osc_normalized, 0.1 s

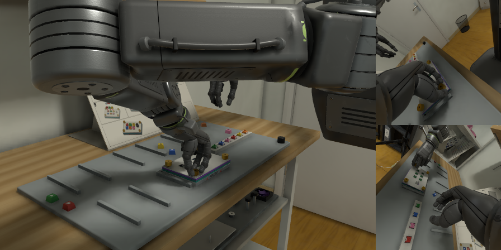R 442 -129 139, 0 0 -100, 35 94 0, 21, tips 12 22 105, 20 56 105, 5 56 105, -8 34 56, -18 33 50. L 355 117 48, 0 0 -100, 9 100 0, 12, tips 16 -25 104, 19 -52 104, 0 -47 105, -8 -34 55, -18 -33 49. Base. Camera -41 673 361, 58 -76 -30, -79 -61 3

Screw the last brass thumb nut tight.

[0.000, 0.000, 0.000, 0.000, 0.000, 0.000, 0.48, 0.000, 0.000, 0.000, 0.000, 0.000, 0.000, 0.000, 0.000, 0.000, 0.000, 0.000, 0.000, 0.000, 0.000, 0.000, 0.000, 0.002, 0.000, 0.000, 0.000, 0.000, 1.00, -0.007, -0.007, -0.002, -0.001, 0.008, -0.004, 0.000, 0.000, 0.000, 0.000, 0.000, 0.000, 0.000, 0.000, 0.000, 0.000, 0.000, 0.000]
